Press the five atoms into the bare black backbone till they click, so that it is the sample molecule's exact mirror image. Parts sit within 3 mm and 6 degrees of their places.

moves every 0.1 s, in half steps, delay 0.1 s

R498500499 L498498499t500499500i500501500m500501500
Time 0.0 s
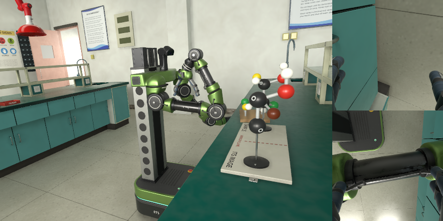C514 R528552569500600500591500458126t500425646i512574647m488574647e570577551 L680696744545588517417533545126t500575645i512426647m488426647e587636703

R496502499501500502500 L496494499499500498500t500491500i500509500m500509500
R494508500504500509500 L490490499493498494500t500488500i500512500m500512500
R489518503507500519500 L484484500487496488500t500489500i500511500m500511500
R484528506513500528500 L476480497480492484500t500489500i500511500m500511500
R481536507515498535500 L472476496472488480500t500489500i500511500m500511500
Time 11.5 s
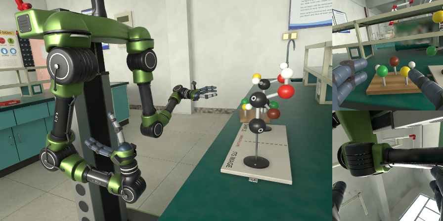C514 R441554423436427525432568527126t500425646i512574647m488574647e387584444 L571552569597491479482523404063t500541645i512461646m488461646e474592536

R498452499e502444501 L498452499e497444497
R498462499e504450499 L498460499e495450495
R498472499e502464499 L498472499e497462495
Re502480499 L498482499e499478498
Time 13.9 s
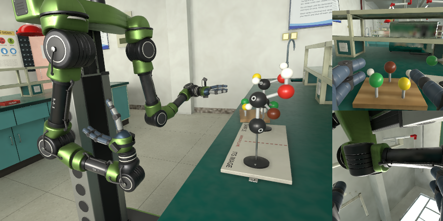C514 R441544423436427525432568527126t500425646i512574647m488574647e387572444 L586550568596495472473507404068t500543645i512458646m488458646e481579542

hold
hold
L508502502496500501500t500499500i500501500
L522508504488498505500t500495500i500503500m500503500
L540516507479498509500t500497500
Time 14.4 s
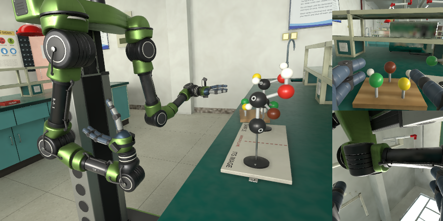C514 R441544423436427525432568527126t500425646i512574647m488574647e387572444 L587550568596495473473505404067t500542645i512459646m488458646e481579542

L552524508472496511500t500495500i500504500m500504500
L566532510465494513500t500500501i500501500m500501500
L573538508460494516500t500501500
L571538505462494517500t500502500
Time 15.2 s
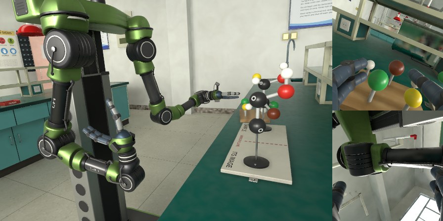C514 R441544423436427525432568527126t500425646i512574647m488574647e387572444 L606560570597500478479470407063t500541645i512461646m488461646e488578545

hold
hold
hold
L505508497
L514516495501500498500
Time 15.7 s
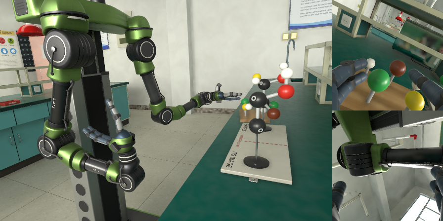C514 R441544423436427525432568527126t500425646i512574647m488574647e387572444 L608561570598500478480466408063t500541645i512461646m488461646e489577546

L522528494
L527534493
L527536493
L525532492t500496500i500504500m500504500
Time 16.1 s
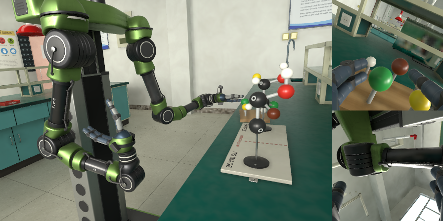C514 R441544423436427525432568527126t500425646i512574647m488574647e387572444 L611565569598500478479466408063t500541645i512461646m488461646e491577546

L521528493t500495500i500505500m500505500
L518522495t500495500i500505500m500505500
L511516497t500495500i500505500m500505500
Lt500495500i500505500m500505500
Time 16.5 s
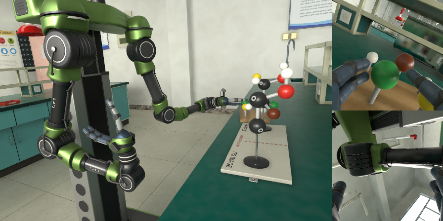C514 R441544423436427525432568527126t500425646i512574647m488574647e387572444 L615571568598500478479466408053t500536645i512465646m488465646e494576547

Lt500495500i500505500m500505500
Lt500495500i500505500m500505500
Lt500495500i500505500m500505500
Lt500495500i500505500m500505500
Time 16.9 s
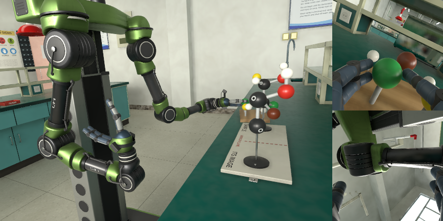C514 R441544423436427525432568527126t500425646i512574647m488574647e387572444 L616571568598500478479466408042t500530645i512471647m488471647e494576547

Lt500499500i500501500m500501500
L498496499t500490497i500507498m500507498
L498486499t500480493i500515496m500515496
L498476499t500474490i500520494m500520494
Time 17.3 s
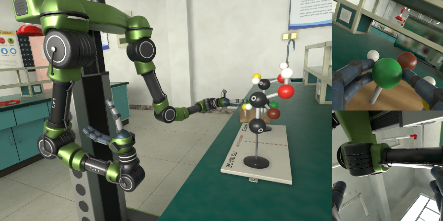C514 R441544423436427525432568527126t500425646i512574647m488574647e387572444 L616571568598500478479466408039t500529645i512472647m488472647e494576547

L498462499t500476491i500520494
L498454499t500476491i500521493m500521493
L498450499
L499452498
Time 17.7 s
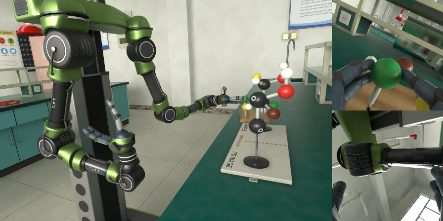C514 R441544423436427525432568527126t500425646i512574647m488574647e387572444 L616566568598500478479466408037t500527644i512472646m488472646e494576547

L497466497
hold
L498492499
hold
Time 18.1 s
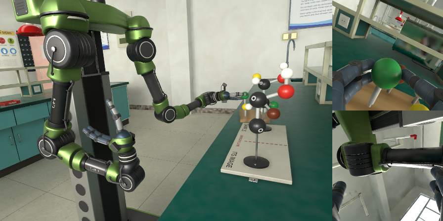C514 R441544423436427525432568527126t500425646i512574647m488574647e387572444 L616561568598500478479466408037t500527644i512473646m488472646e494576547

hold
L499480496
L500460492501500498500
L503430482505500497500
L505406472507500498500
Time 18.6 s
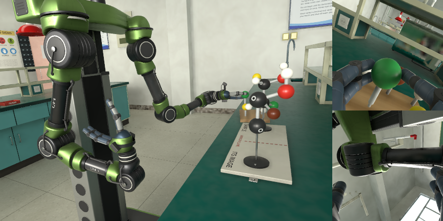C514 R441544423436427525432568527126t500425646i512574647m488574647e387572444 L616559567598500478479466408037t500527644i512473646m488472646e495576547

L505386458513500497500
L505374445519500497500
L500370432528500495500
L496372422533498494500
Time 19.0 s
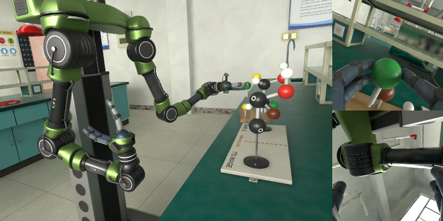C514 R441544423436427525432568527126t500425646i512574647m488574647e387572444 L617540561598500478479474406037t500527644i512473646m488472646e498575547

L490378414538496492500
L486382407541494488500
L481388402543492487500
L479392397544492485500
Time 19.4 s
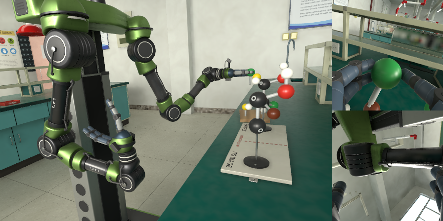C514 R441544423436427525432568527126t500425646i512574647m488574647e387572444 L617521547598501481481495402037t500527644i512473646m488472646e503573545

L473396393542492483500
L471402388541492480500
L467408387537492479500
L465412385533492478500
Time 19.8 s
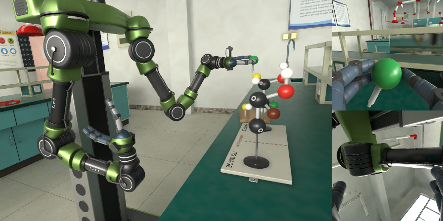C514 R441544423436427525432568527126t500425646i512574647m488574647e387572444 L614507532599497485485517403037t500527644i512473646m488472646e508572542

L462416382529494479500
R498500499 L459422379526496480500
L455428376522498481500
L453434375519500482500
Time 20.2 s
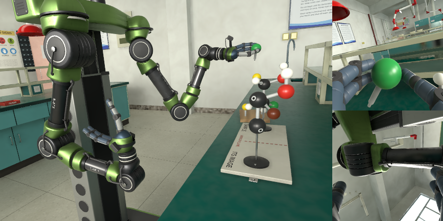C514 R441544423436427525432568527126t500425646i512574647m488574647e387572444 L609493513598488487492535407037t500527644i512473646m488472646e514569534

L452442373517502484500
L451450370514504487500
L449458368513506489500t500477492i500521493
L448468365512506493500
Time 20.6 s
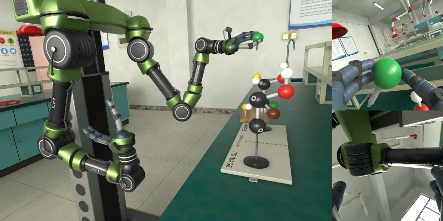C514 R441544423436427525432568527126t500425646i512574647m488574647e387572444 L602483493597480485496545411037t500527644i512473646m488472646e518567522

L448476363512506495500
L446486363513506497500
L448496363513506499500
L448506363513506504500
